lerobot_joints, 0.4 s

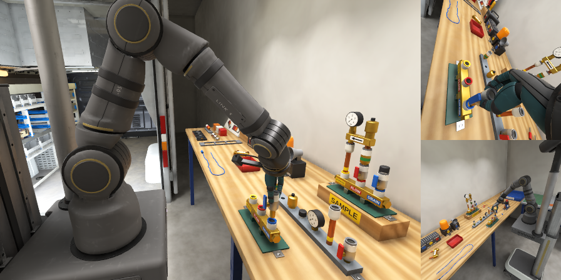R joints 1 15 -7 121 61 36 -102, 462 38 146, 0 0 -100, 70 71 0, 18, tips 13 24 104, 20 54 105, 5 55 105. Torso joints 586. Base. Camera 195 -430 447, 19 94 -27, 98 -20 -1
{"j1.pos": 1.1, "j2.pos": 14.5, "j3.pos": -7.4, "j4.pos": 121.3, "j5.pos": 60.5, "j6.pos": 36.1, "j7.pos": -101.6, "grip.pos": 23, "thumb_x.pos": 13.0, "thumb_y.pos": 23.6, "thumb_z.pos": 104.0, "index_x.pos": 20.0, "index_y.pos": 54.0, "index_z.pos": 105.1, "middle_x.pos": 5.5, "middle_y.pos": 55.0, "middle_z.pos": 104.9, "t1.pos": 586.0, "forward.pos": 0.0, "left.pos": 0.0, "turn_left.pos": 0.0}

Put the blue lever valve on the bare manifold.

{"j1.pos": 2.0, "j2.pos": 15.8, "j3.pos": -7.0, "j4.pos": 121.5, "j5.pos": 62.9, "j6.pos": 35.9, "j7.pos": -103.9, "grip.pos": 5, "thumb_x.pos": 16.6, "thumb_y.pos": 51.3, "thumb_z.pos": 92.1, "index_x.pos": 17.5, "index_y.pos": 38.8, "index_z.pos": 99.2, "middle_x.pos": 4.9, "middle_y.pos": 41.9, "middle_z.pos": 98.9, "t1.pos": 586.0, "forward.pos": 0.0, "left.pos": 0.0, "turn_left.pos": 0.0}
